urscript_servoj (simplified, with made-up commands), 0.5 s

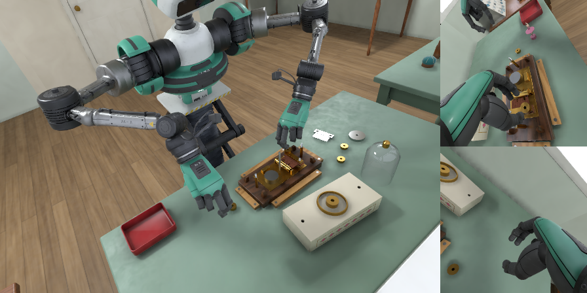R joints 113 64 -105 105 68 -59 49, 577 -270 149, 0 -1 -100, 100 0 0, 38, tips 15 20 124, 23 74 125, 6 73 125, -10 40 66, -21 39 59. L joints 106 46 -104 103 107 -46 -24, 494 57 106, -1 0 -100, -29 96 1, 31, tips 15 -23 125, 24 -70 125, 6 -69 125, -10 -40 66, -22 -39 59. Torso joints 220. Base. Camera 966 -426 674, -68 35 -64, 56 81 -16
right: servoj([1.9700, 1.1217, -1.8386, 1.8398, 1.1883, -1.0365, 0.8503])
right: rq_move(154)
right: set_thumb([0.015, 0.020, 0.124])
right: set_index([0.023, 0.074, 0.125])
right: set_middle([0.006, 0.073, 0.125])
right: set_ring([-0.010, 0.040, 0.066])
right: set_little([-0.021, 0.039, 0.059])
left: servoj([1.8433, 0.8093, -1.8123, 1.8060, 1.8639, -0.7995, -0.4110])
left: rq_move(172)
left: set_thumb([0.015, -0.023, 0.125])
left: set_index([0.024, -0.070, 0.125])
left: set_middle([0.006, -0.069, 0.125])
left: set_ring([-0.010, -0.040, 0.066])
left: set_little([-0.022, -0.039, 0.059])
set_torso([0.220])
set_base([0.000, 0.000, 0.0000])

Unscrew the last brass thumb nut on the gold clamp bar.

right: servoj([1.9713, 1.1224, -1.8379, 1.8403, 1.1894, -1.0374, 0.8494])
left: servoj([1.7934, 0.7882, -1.8563, 1.7785, 1.8546, -0.7366, -0.4704])
left: rq_move(173)
left: set_thumb([0.014, -0.023, 0.125])
left: set_middle([0.006, -0.070, 0.125])
left: set_little([-0.021, -0.039, 0.059])
set_base([0.000, 0.000, -0.0001])
